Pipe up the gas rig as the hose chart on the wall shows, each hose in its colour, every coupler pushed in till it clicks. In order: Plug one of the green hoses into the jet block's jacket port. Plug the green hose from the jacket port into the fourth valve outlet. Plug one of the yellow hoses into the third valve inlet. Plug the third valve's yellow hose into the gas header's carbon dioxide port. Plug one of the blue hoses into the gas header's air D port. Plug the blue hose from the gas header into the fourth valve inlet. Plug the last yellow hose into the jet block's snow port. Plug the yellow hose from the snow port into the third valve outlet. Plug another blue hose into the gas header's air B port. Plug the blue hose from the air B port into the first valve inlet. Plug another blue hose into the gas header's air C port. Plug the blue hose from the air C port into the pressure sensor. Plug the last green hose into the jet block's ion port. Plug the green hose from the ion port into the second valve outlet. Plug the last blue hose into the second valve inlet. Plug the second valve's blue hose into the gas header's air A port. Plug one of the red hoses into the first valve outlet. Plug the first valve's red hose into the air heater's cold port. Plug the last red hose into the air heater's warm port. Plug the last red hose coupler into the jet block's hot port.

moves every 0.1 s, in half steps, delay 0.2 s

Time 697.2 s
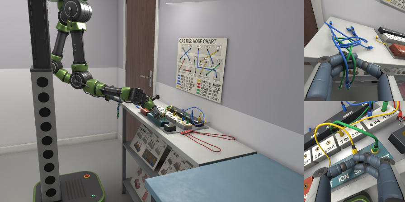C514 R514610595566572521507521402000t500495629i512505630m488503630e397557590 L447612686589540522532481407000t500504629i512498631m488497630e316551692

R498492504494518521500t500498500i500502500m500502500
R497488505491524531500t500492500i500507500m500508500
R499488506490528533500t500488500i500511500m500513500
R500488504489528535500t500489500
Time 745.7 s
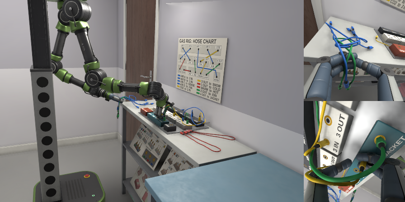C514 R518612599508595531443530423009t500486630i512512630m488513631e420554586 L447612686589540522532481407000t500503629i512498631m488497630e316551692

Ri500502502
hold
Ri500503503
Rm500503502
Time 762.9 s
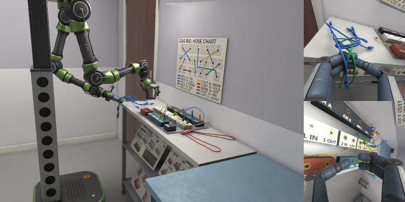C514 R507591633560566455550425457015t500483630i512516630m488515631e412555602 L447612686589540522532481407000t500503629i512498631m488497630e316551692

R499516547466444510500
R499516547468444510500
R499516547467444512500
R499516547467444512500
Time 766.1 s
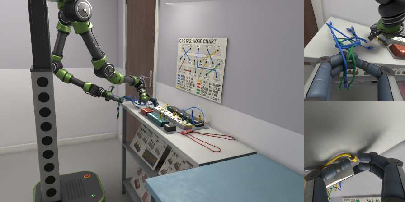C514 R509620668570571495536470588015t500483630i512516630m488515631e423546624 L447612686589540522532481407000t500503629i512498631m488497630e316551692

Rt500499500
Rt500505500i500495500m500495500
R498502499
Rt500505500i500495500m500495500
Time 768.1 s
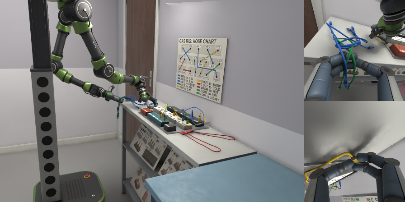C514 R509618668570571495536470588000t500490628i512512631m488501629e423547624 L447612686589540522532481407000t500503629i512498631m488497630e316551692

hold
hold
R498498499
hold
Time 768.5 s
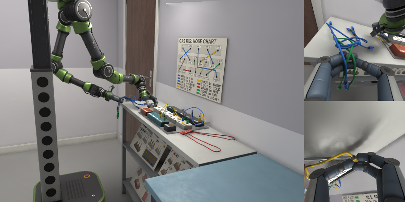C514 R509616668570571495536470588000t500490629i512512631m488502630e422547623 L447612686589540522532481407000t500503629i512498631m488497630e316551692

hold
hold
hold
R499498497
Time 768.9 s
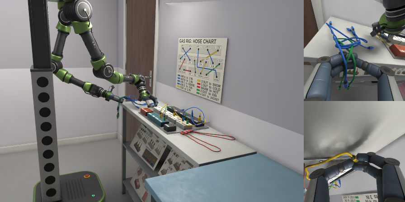C514 R509616668570571495536470588000t500490629i512512631m488502630e422547623 L447612686589540522532481407000t500503629i512498631m488497630e316551692

hold
hold
hold
R499474493505508503500
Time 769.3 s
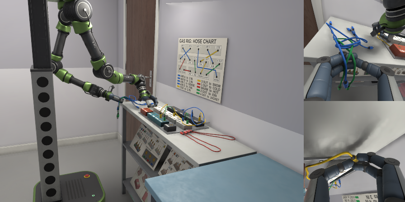C514 R509616668570571495536470588000t500490629i512512631m488502630e422547623 L447612686589540522532481407000t500503629i512498631m488497630e316551692

R503448486511514505500t500503498i500496498m500499499
R508422475525528508500t500505497i500495497m500498498
R514414464535538511500
R517416457545544509500i500494497m500498499
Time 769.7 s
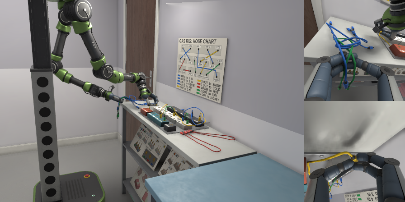C514 R509609666568573494543466584000t500490628i512512631m488501629e422548621 L447612686589540522532481407000t500503629i512498631m488497630e316551692

R519424454551544506500t500505497i500493497m500497499
R517434453553544502500t500506496i500492496m500496498
R517440453554544500500t500505497i500493497m500497499
R520444452552546500500t500503499i500494498m500499500
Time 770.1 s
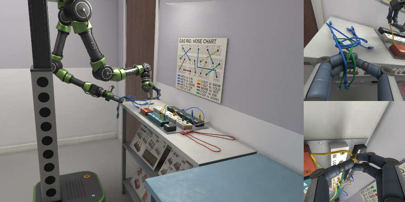C514 R512597659564577498563449559000t500491628i512512631m488500629e422550614 L447612686589540522532481407000t500503629i512498631m488497630e316551692

R525448447552546500500t500503498
R529452443549548500500t500504498i500494497
R535454439547548504500
R542458431547550508500
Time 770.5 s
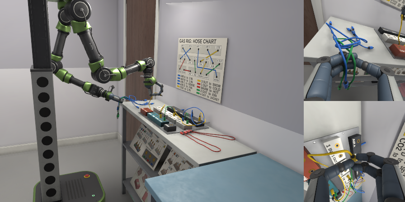C514 R516588651565576504574436523000t500491628i512511631m488500629e422552608 L447612686589540522532481407000t500503629i512498631m488497630e316551692

R550460424546550510500
R559462415547550513500
R566464410546550515500
R574466403543548517500
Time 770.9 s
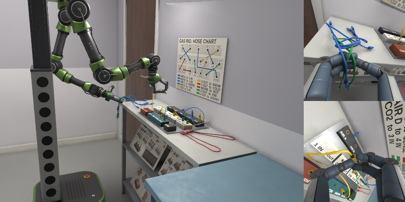C514 R523583642562578506578438489000t500491628i512511631m488500629e425551604 L447612686589540522532481407000t500503629i512498631m488497630e316551692

R580470397542546519500
R584474392539542520500
R587480392537538519500
R585482391537536516500
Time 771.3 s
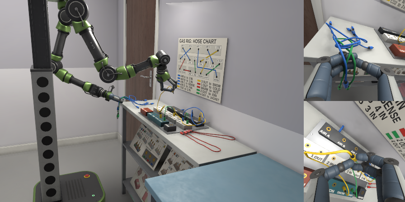C514 R537577624555583510575456451000t500491628i512511631m488500629e437547597 L447612686589540522532481407000t500503629i512498631m488497630e316551692

R583486390537536512500
R575488388538540508500
R565494390542544506500
R543502394546548503500
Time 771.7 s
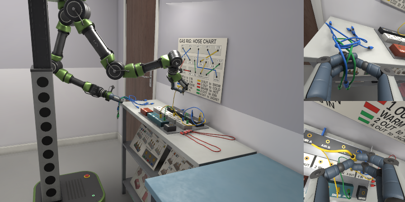C514 R551575606551584517565475429000t500491628i512511631m488500629e449540588 L447612686589540522532481407000t500503629i512498631m488497630e316551692

R514512406547548501500
R466528431543546499500t500506497i500493496m500498499
R423540461539540498500t500505498
R393554490533534497500
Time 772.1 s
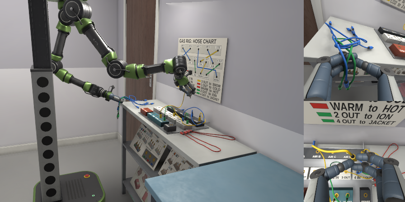C514 R557576592554581523547494412000t500491628i512511631m488500629e451538581 L447612685589540522532481407000t500503629i512498631m488497630e316551692

R384562508529528497500t500506497i500492496
R393580515523524498500t500507495i500491495m500497498
R412594518523520498500t500506496i500492495
R444594514519516498500t500504497i500494496m500499499
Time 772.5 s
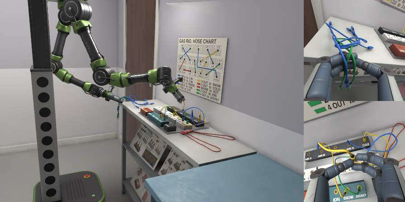C514 R539587590560575527527513405000t500491629i512511631m488500629e427551581 L447612686589540522532481407000t500503629i512498631m488497630e316551692

R468580510514512498500t500504498
R486552506507508499500
R494526504504504500500
hold
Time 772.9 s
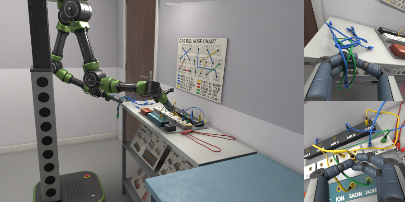C514 R532599592563572529520521404000t500491629i512511631m488500629e419554583 L447612686589540522532481407000t500503629i512498631m488497630e316551692

R497500501
hold
hold
hold
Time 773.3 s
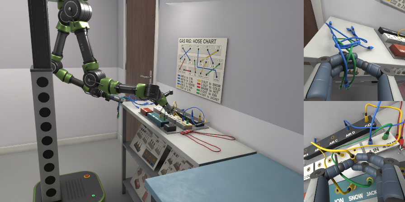C514 R532602592563572529519522404000t500491629i512511631m488500629e418554584 L447612686589540522532481407000t500503629i512498631m488497630e316551692

hold
hold
R496498503
hold
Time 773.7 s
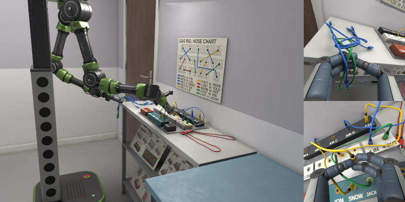C514 R532602592563572529519522404000t500491629i512511631m488500629e418554584 L447612686589540522532481407000t500503629i512498631m488497630e316551692

hold
hold
hold
R498496499
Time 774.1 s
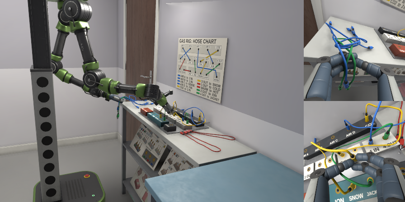C514 R531602592563572529519522404000t500491629i512511631m488500629e418554584 L447612686589540522532481407000t500503629i512498631m488497630e316551692

hold
hold
hold
hold
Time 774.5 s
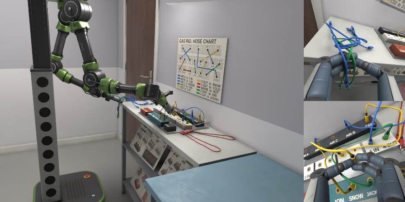C514 R532602592563572529519522404000t500491629i512511631m488500629e418554584 L447612686589540522532481407000t500503629i512498631m488497630e316551692

hold
hold
hold
hold
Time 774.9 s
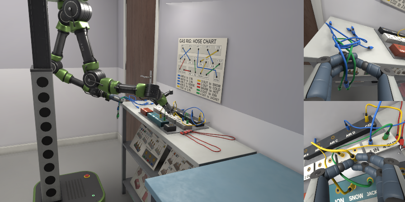C514 R532602592563572529519522404000t500491629i512511631m488500629e418554584 L447612686589540522532481407000t500503629i512498631m488497630e316551692

hold
hold
hold
hold
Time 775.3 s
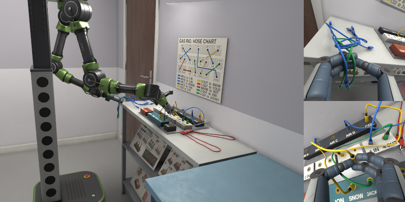C514 R532602592563572529519522404000t500491629i512511631m488500629e418554584 L447612686589540522532481407000t500503629i512498631m488497630e316551692

hold
hold
hold
hold
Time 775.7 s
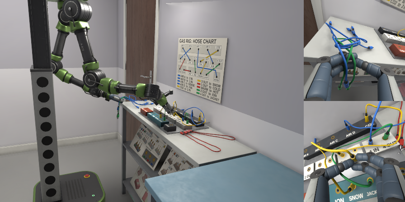C514 R532602592563572529519522404000t500491629i512511631m488500629e418554584 L447612686589540522532481407000t500503629i512498631m488497630e316551692

hold
hold
hold
hold
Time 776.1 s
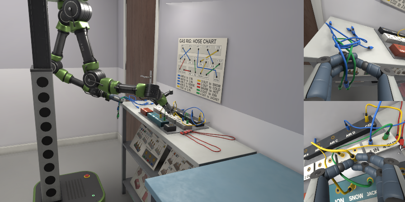C514 R532602592563572529519522404000t500491629i512511631m488500629e418554584 L447612686589540522532481407000t500503629i512498631m488497630e316551692

hold
hold
hold
R511508505495498504500
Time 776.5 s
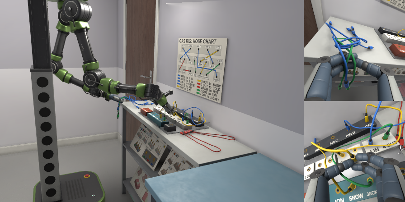C514 R532602592563572529519522404000t500491629i512511631m488500629e418554584 L447612686589540522532481407000t500503629i512498631m488497630e316551692

R524518510490496511500
R533526515486492513500
R536526514486492515500
R526524511
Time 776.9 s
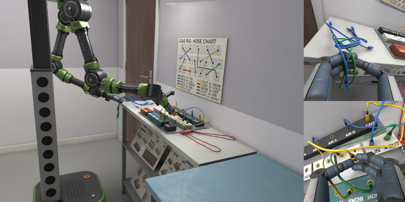C514 R534604593560575528520520404000t500491629i512511631m488500629e420554583 L447612686589540522532481407000t500503629i512498631m488497630e316551692

R516516508t500505497i500494497m500498499
R508508506m500499499
R508502506
R508500506502500492500
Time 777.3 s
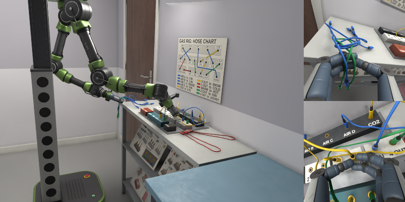C514 R538608595555579526522516404000t500491629i512511631m488500629e428551583 L447612686589540522532481407000t500503629i512498631m488497630e316551692

R506500505505500487500
R504500505508500484500
R503498504509500482500
R501498503507500486500
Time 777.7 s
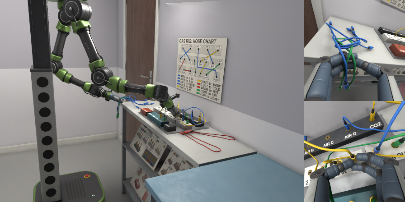C514 R540608596558577527522517404000t500491629i512512631m488500629e429551583 L447612686589540522532481407000t500503629i512498631m488497630e316551692

R499498502504500488500
R499500502
R499504502
R497508501
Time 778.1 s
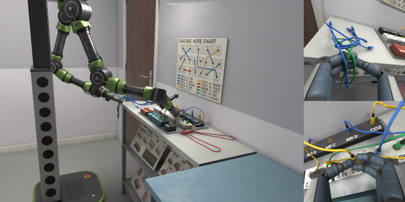C514 R541608596564571530524518405000t500491629i512512631m488500629e427551583 L447612686589540522532481407000t500503629i512498631m488497630e316551692

R497508501
R496508500
Rm500498499
R497506501t500506496i500492496
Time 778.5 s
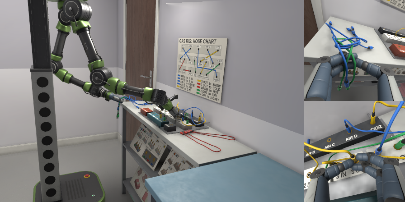C514 R541609596565570530524518405000t500491629i512512631m488500629e428551583 L447612686589540522532481407000t500503629i512498631m488497630e316551692

Rt500508495m500496498
Ri500491495
Rt500510494i500490495m500495497
Rt500511493i500489494
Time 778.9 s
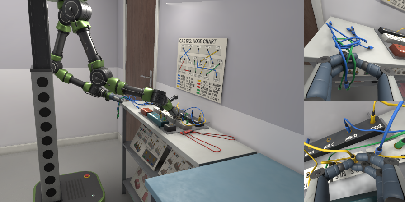C514 R541610596565570530524518405000t500491628i512512631m488499629e428551583 L447612686589540522532481407000t500503629i512498631m488497630e316551692

Rm500495497
hold
Ri500488494
hold
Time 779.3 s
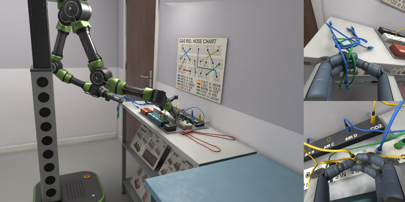C514 R541610596565570529524518405000t500491628i512512631m488498628e428551583 L447612686589540522532481407000t500503629i512498631m488497630e316551692

R498502499
hold
R501504498
R501506498
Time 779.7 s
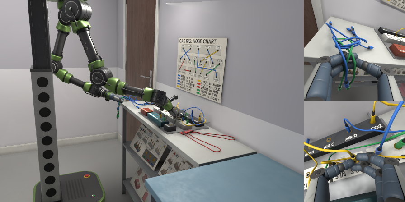C514 R541610596565570530524518405000t500491628i512512631m488498628e428551583 L447612686589540522532481407000t500503629i512498631m488497630e316551692

hold
R499504502
hold
R494504504
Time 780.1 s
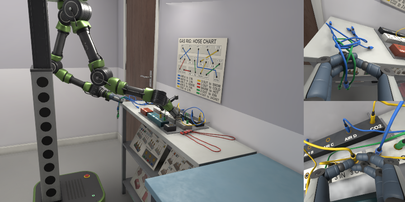C514 R541610596565570530524518405000t500491628i512512631m488498628e429551582 L447612686589540522532481407000t500503629i512498631m488497630e316551692

R495502502
R494502499
hold
R496502498
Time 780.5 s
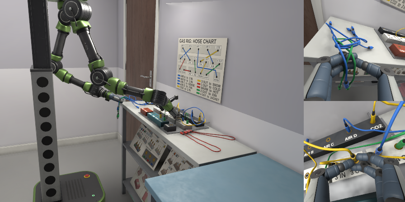C514 R541610596565570529524518405000t500491628i512512631m488498628e428551583 L447612686589540522532481407000t500503629i512498631m488497630e316551692

hold
hold
hold
hold
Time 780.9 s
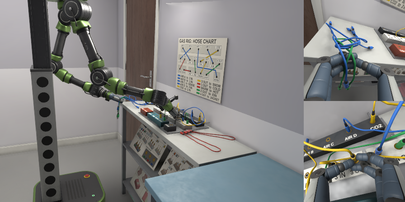C514 R541610596565570530524518405000t500492628i512512631m488498628e428551583 L447612686589540522532481407000t500503629i512498631m488497630e316551692

R497498501
R498496499
hold
hold
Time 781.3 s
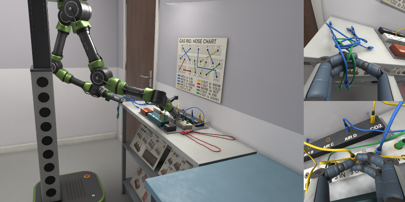C514 R541610596565570529524518405000t500492628i512512631m488498628e428551583 L447612686589540522532481407000t500503629i512498631m488497630e316551692

Rt500509495i500489495m500497498
Rt500505497i500492496m500499499
Rt500504498i500493497m500501500
Rm500499500
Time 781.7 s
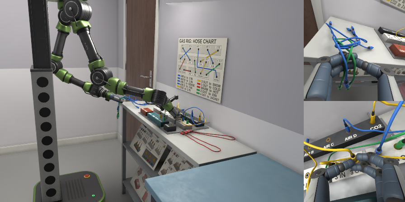C514 R541610596564571530524518405000t500492628i512512632m488498628e428551583 L447612686589540522532481407000t500503629i512498631m488497630e316551692

Rm500499500
hold
hold
R498496499
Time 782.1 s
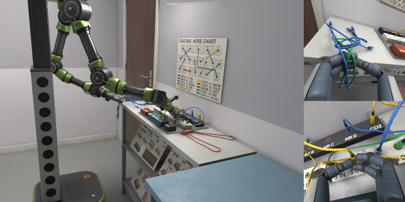C514 R541610596564570530524518405000t500491629i512511632m488499629e428551582 L447612686589540522532481407000t500503629i512498631m488497630e316551692

hold
hold
hold
hold
hold
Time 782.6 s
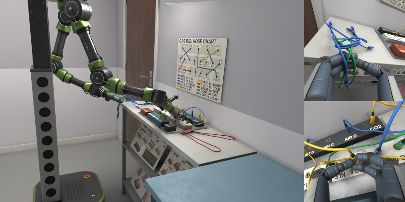C514 R541610596564571530524518405000t500491629i512511632m488499629e428551582 L447612686589540522532481407000t500503629i512498631m488497630e316551692

hold
Rt500504498i500494497m500500499
Rt500500499i500498498m500506501
Rt500495500i500502498m500513501
Rt500493500i500504499m500515501
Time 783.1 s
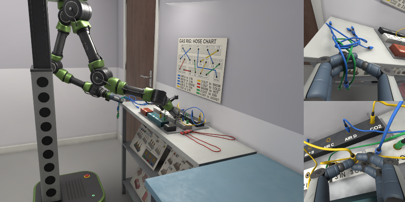C514 R541610596564571530524518405000t500491629i512511632m488499629e428551582 L447612686589540522532481407000t500503629i512498631m488497630e316551692

Rt500493501m500511501
Rt500496501
Rt500499500
hold
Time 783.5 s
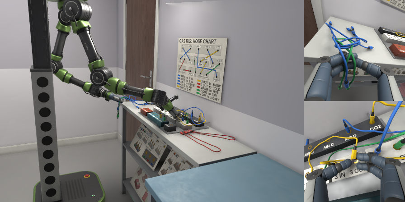C514 R541610596564571530524518405011t500485629i512514630m488513630e428551582 L447612686589540522532481407000t500503629i512498631m488497630e316551692

hold
hold
hold
hold
